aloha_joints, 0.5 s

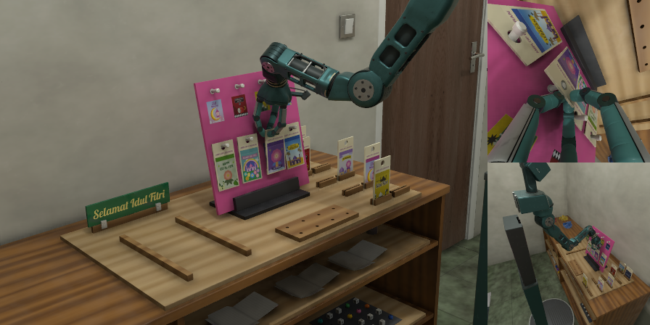R joints -14 27 83 -38 -88 -104, 593 57 223, 22 6 -97, -44 90 -4, 2, tips 0 -8 154, 9 5 148, -8 5 153. Torso joints 838. Base. Camera -566 1298 676, 68 -67 -30, -71 -70 -4
[-0.241, 0.475, 1.454, -0.671, -1.532, -1.820, 0.01, 0.000, -0.008, 0.154, 0.009, 0.005, 0.148, -0.008, 0.005, 0.153, 0.838, 0.000, 0.000, 0.000]

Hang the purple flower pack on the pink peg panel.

[-0.234, 0.501, 1.400, -0.666, -1.517, -1.814, 0.00, 0.000, -0.005, 0.152, -0.006, -0.003, 0.138, -0.004, 0.002, 0.151, 0.838, 0.000, 0.000, -0.001]
